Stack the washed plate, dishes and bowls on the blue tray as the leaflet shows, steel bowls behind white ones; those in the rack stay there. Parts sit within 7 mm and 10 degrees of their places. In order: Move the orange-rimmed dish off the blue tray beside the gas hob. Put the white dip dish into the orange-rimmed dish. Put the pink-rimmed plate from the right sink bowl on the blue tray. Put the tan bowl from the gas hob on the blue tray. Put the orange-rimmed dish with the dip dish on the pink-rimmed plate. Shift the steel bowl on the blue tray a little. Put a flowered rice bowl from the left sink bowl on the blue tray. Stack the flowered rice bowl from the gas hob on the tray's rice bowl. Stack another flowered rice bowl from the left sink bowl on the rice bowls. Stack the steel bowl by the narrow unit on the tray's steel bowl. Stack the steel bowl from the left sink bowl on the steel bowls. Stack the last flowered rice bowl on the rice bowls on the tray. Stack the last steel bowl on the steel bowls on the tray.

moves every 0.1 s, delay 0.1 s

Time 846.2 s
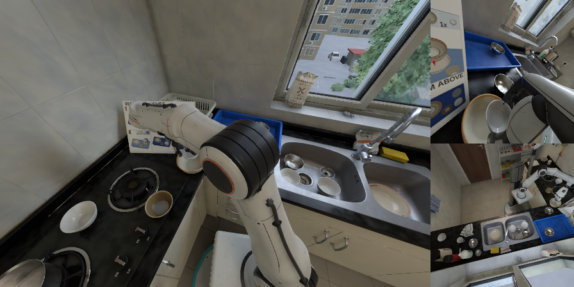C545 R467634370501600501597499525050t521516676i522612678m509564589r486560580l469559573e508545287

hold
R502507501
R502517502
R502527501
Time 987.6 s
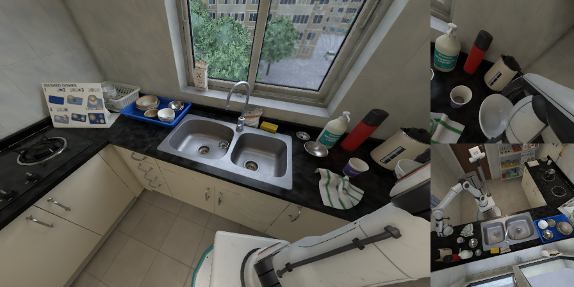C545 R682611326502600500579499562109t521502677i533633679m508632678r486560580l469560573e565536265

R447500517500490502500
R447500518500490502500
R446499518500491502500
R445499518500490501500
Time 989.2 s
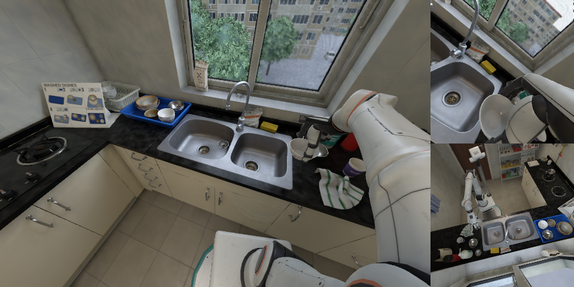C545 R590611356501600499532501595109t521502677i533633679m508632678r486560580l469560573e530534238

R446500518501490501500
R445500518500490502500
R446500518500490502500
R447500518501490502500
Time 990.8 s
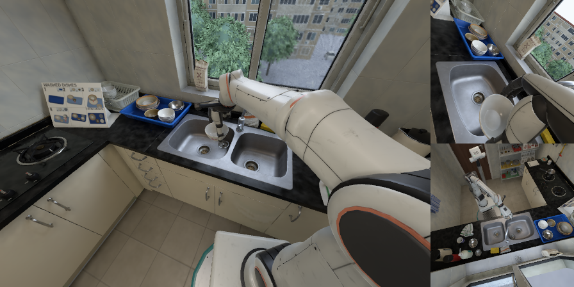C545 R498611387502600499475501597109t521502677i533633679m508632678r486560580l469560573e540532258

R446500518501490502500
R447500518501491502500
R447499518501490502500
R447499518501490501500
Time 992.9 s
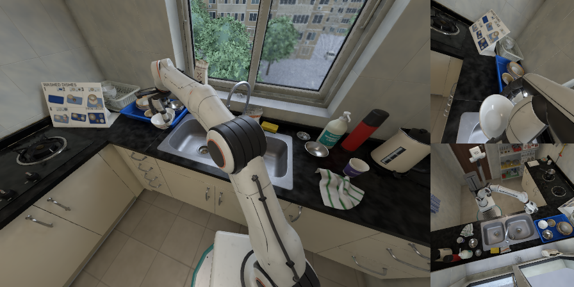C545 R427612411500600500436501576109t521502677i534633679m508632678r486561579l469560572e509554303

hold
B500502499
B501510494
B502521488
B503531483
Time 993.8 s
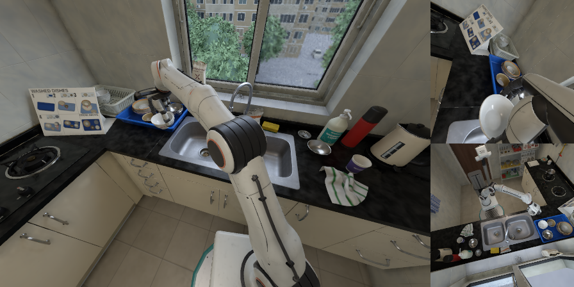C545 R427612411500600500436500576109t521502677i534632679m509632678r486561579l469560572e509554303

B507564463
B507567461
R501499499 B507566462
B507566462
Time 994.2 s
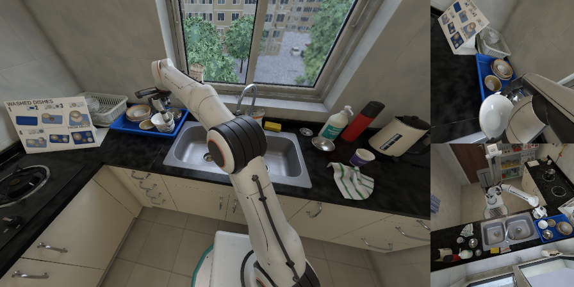C545 R427612411500600499435501576109t521502677i534632678m509632678r486561579l469560572e509554303

B506560466
B506556468
B505548472
B504540477
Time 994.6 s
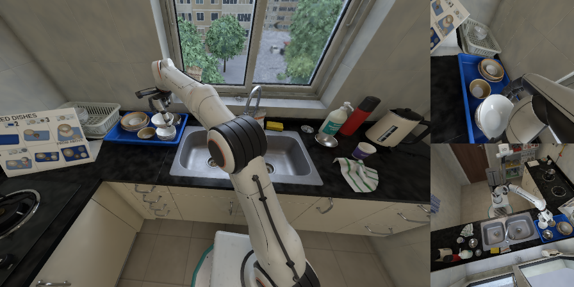C545 R427612411500600499436501576109t521502677i534632678m509632678r486561579l469560572e510554303

B502532482
B501522488
B501510494
hold
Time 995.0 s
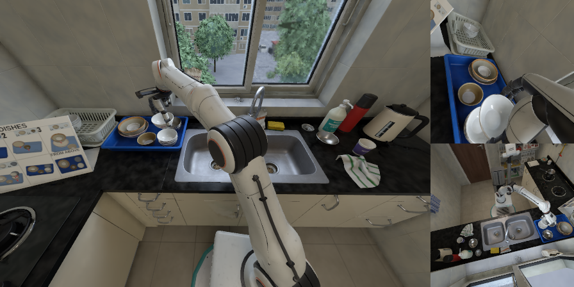C545 R428612411500600499436501576109t521502677i534632678m509632678r486561579l469560572e510553303

hold
Rt502513501i499495501
hold
hold
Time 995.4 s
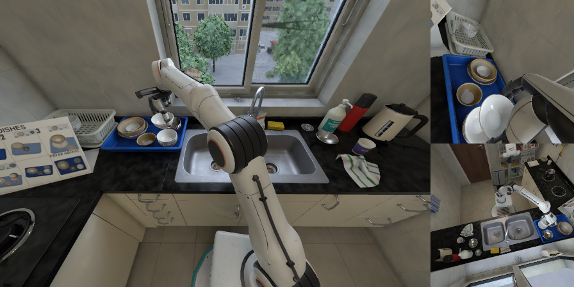C545 R427612411500600500436500576109t521502677i534632678m509632678r486561579l469560572e509554303

hold
R500510498
R499524498
R498538499
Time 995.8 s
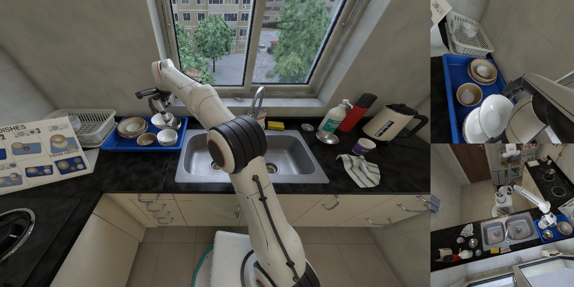C545 R427613411500600500436500576109t523502677i534633679m508631678r486561579l469560572e509554303

R498544499t499513500
R499542498
R500533498
R501521498
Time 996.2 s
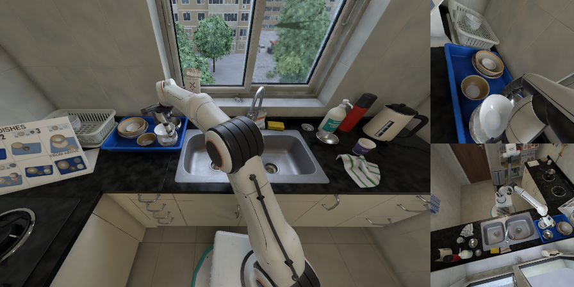C545 R426632411501600499435501576109t522502677i534633679m508631678r486561579l469560572e508555304

R501512499
R501504499
hold
hold
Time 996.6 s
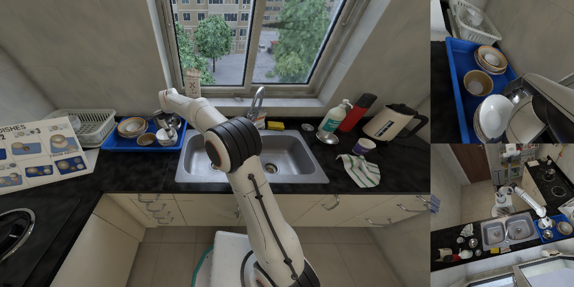C545 R426639411500600499435501576109t522502677i534633679m508631678r486561579l469560572e507556304

hold
Rt500506501i500497500m500496500
Rt500499500i500499500m500499500
Ri500501500m500501500
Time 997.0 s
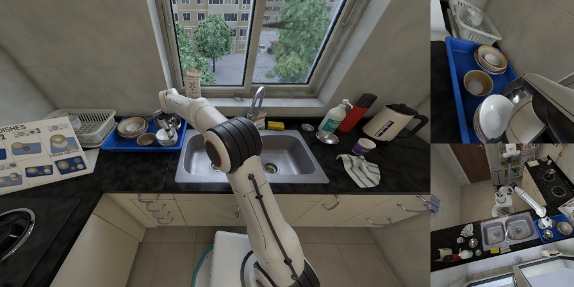C545 R426639411500600500436500576109t522501677i534632679m508631678r486561579l469560572e507556304

Rt500499500i500502500m500502500
Rt500499500i500503500m500503500
Rt500498500i500503500m500503500
Rt500491500i500509500m500509500r500498505l501497503
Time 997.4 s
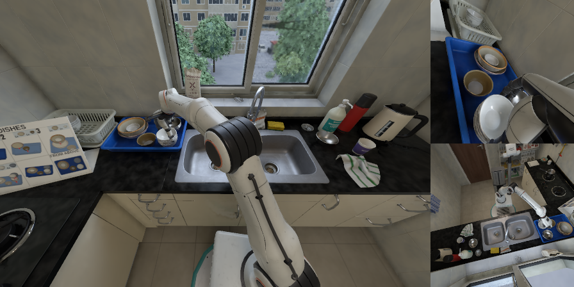C545 R426639411500600500436500576115t521499677i534635679m508634678r486561579l469560572e507556304

Rt500489500i499506501m500511500l500498504
Rr500498510l501497508
Ri500502499r500498507l500499504
Rr500500505
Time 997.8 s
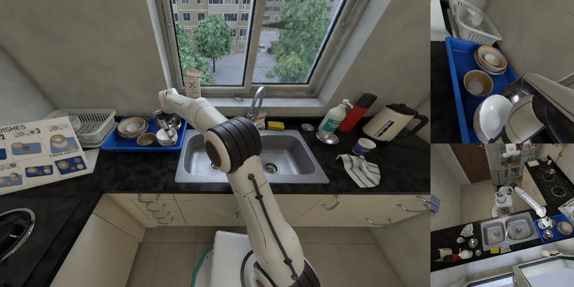C545 R426639411500600500435500576134t522487676i533641679m508645678r486558587l469557579e507556304

Rr500500503l500500502
R501498499r500500503
R501497499
R501491499r500499502l501500502
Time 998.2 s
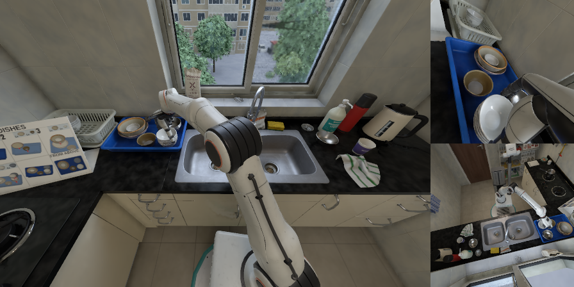C545 R426639411500600500435501576133t521487676i533639680m508645678r486558592l469556581e507556304

R502481498l501500502
R512478493500502500500
R530484484500506500500l500499502
R544492477500509500500
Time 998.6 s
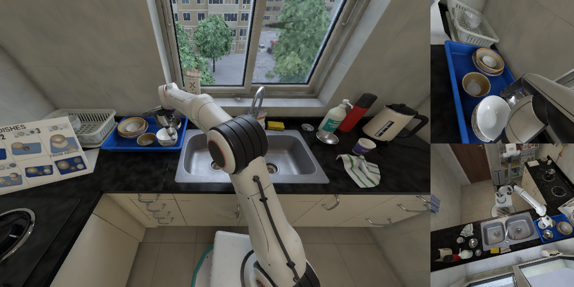C545 R430632409500600500437500578133t521487676i533639680m508645678r486557594l470556583e509553302

R550496474500510500500
R551499473500511499500l501500500
R549499473499510499500
R550499474499510499500
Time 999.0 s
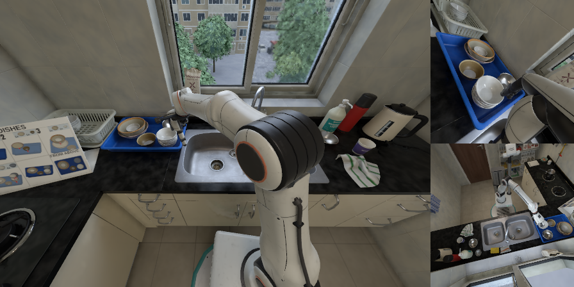C545 R450631398499600501451499587133t521487676i533639680m508645678r486557594l470555585e521541288

R550499474499510498500
R551499473499510498500
R549499474499510499500
R550500474498511499500
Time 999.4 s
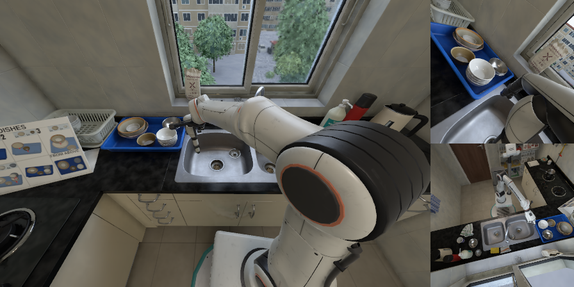C545 R472631387499600501464498593133t521487676i533639680m508645678r486557594l470556584e532534272

R550500474498510498500
R551499475499510498500
R552499475499511498500
R553499477499511498500
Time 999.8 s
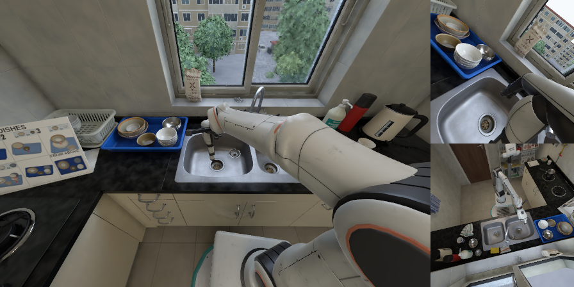C545 R493631376499600501480499598133t521487676i533639680m508645678r486557594l470556584e540532256

R553499479498511499500
R553499482498511499500
R555500484499511498500
R556500487499511498500
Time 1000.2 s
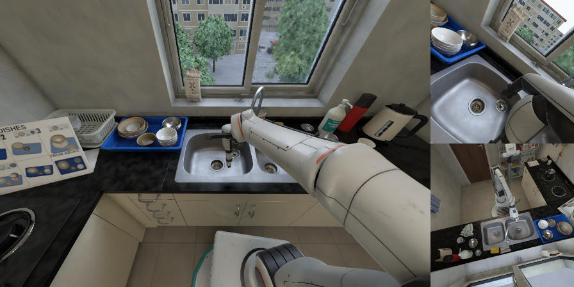C545 R516631367498600501496499600133t521487676i533639680m508645678r486557594l470556584e544533241

R555500490499512498500
R557499492499512498500
R557499495499512498500
R558500498499512498500
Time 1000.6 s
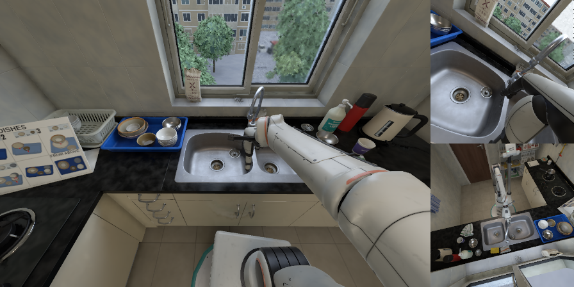C545 R539631363499600501513500599133t521487676i533639680m508645678r486557594l470556584e542535232

R557500501499512498500
R558500504499512498500
R557500507500512498500
R556500510500512498500
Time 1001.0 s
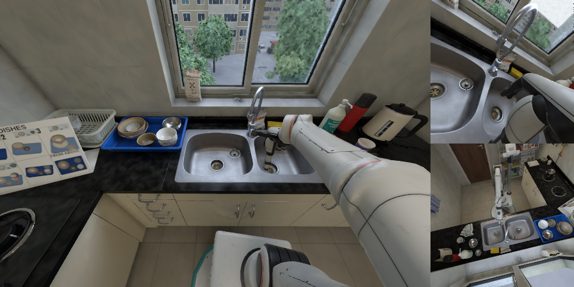C545 R564631364498600500531501595133t521487676i533639680m508645678r486557594l470556584e537534235

R557499512500512498500
R556500515500512498500
R555500518500512498500
R555500521500512498500
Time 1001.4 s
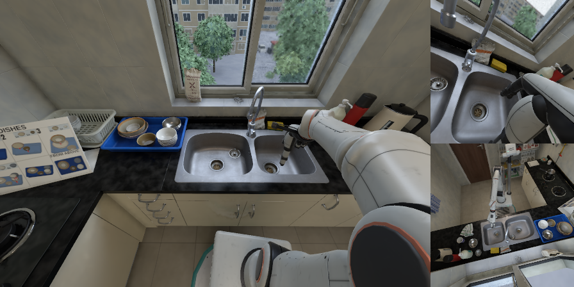C545 R587631370498600500547501588133t521487676i533639680m508645678r486557594l470556584e538533248

R553500522500511498500
R551500524500511498500
R551500526501511498500
R550500527501510498500
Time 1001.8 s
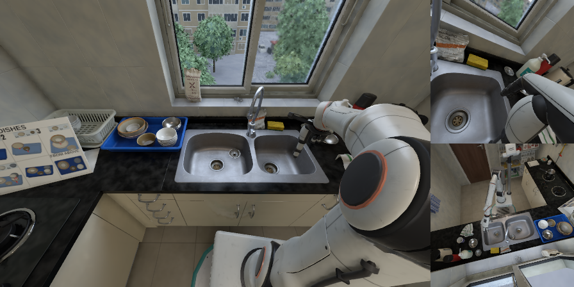C545 R609631380498600499561502579133t521487676i533639680m508645678r486557594l470556584e546533264

R549500528501511498500
R549500528501511498500
R549500528501511498500
R549500527501510498500
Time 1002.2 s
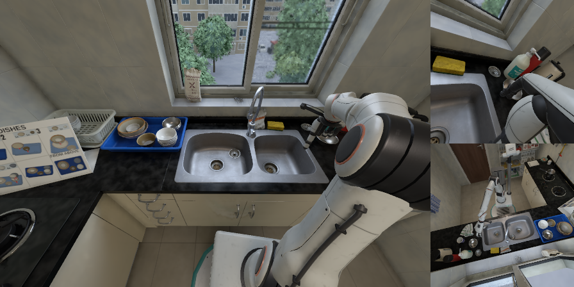C545 R630631392498600499573502569133t521487676i533639680m508645678r486557594l470556584e556537280

R550500527501510498500
R549501527501511498500
R550502528501511498500
R547502527501510498500
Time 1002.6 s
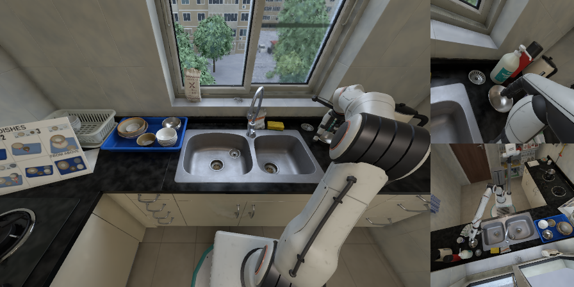C545 R651631404498600499583502556133t521487676i533639680m508645678r486557594l470556584e568547296

R542503524501509498500
R538504521501508498500
R531507517501507498500
R521508512501505498500
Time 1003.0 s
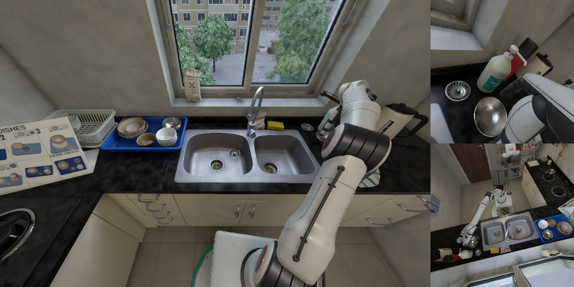C545 R669633413498600499589502545133t521487676i533639680m508645678r486557594l470556584e580564310

R510505507
hold
hold
R499498499
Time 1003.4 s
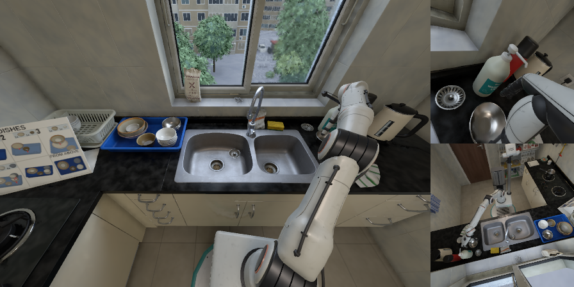C545 R673635416499600500591500542133t521487676i533639680m508645678r486557594l470556584e584572314

hold
hold
R498499499
hold
hold
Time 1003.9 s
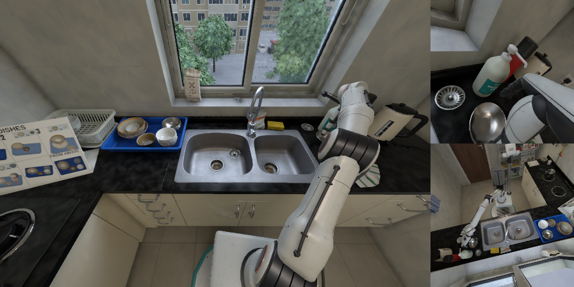C545 R673635416500600500591500542133t521487676i533639680m508645678r486557594l470556584e584571314

hold
R499509498
R498519498
R498528498499500500500
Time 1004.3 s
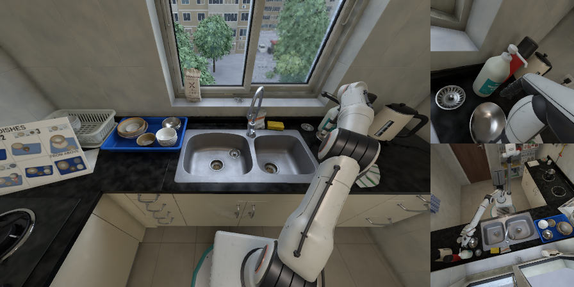C545 R673636416500600500591500542133t521487676i533639680m508645678r486557594l470556584e583571314

R498528498
R499524498
R499515499
R499505499
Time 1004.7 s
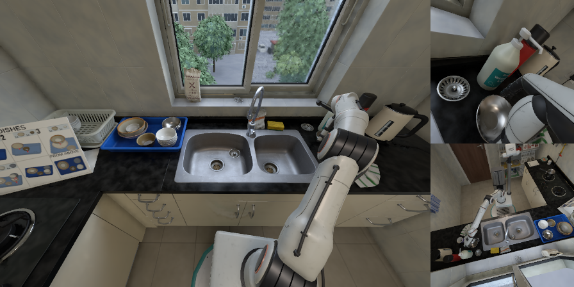C545 R672648415500600499591501542133t521487676i533639680m508645678r486557594l470556584e584572315

Ri500507498
hold
hold
Rt500505501i500502499m501498500
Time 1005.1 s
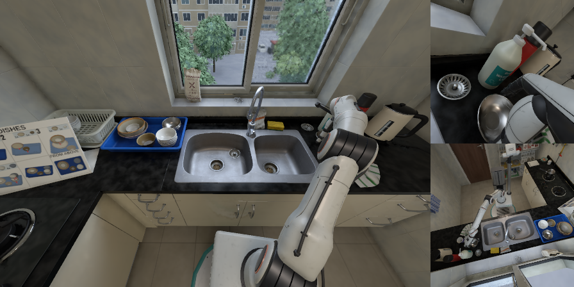C545 R672650415500600499591500542135t521487676i533642679m508645678r486557594l470556584e584572315

Rt500507501i500499500m501496500
Ri500499499
Rt500504500m500496500
Rt500503500i501508498m500496500
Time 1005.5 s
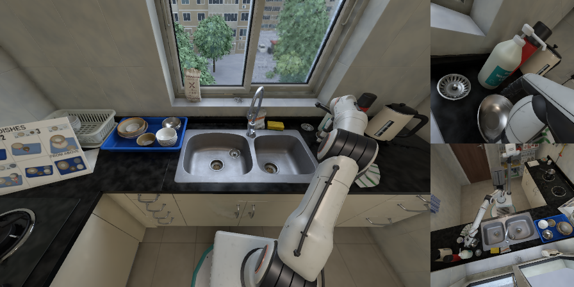C545 R672650415500600499591500542125t522494677i533638680m509642678r486557594l470556584e584572315

Rt500499500i501509498m500496500
Rm500495500
Rm500495500
Rt500499500m500495500
